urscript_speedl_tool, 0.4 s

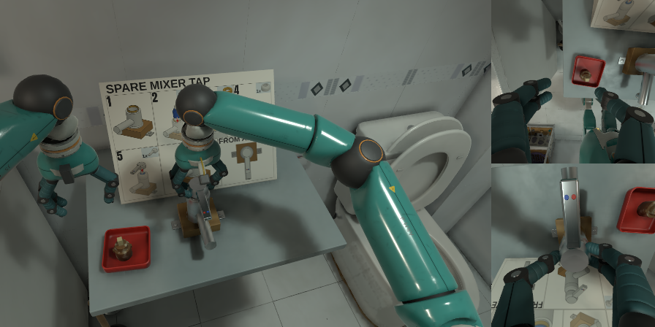R -49 606 490, 0 100 5, -96 2 -30, 35, tips 0 -26 144, 12 25 145, -12 27 146. L -255 554 397, -1 100 0, 95 0 30, 65, tips 0 42 145, 12 -41 146, -12 -40 146. Camera 1583, 7 73 68, 100 -9 0

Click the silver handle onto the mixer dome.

speedl(in_tool([0.002, 0.000, -0.011, 0.00, 0.00, 0.00]), a=5) # right
rq_move(215) # right
set_thumb([0.000, 0.003, -0.003]) # right
set_index([0.000, 0.000, 0.000]) # right
set_middle([0.000, -0.002, -0.002]) # right
speedl(in_tool([0.000, 0.000, 0.000, 0.00, 0.00, 0.00]), a=5) # left
rq_move(122) # left
set_thumb([0.000, 0.000, 0.000]) # left
set_index([0.000, 0.000, 0.000]) # left
set_middle([0.000, 0.000, 0.000]) # left
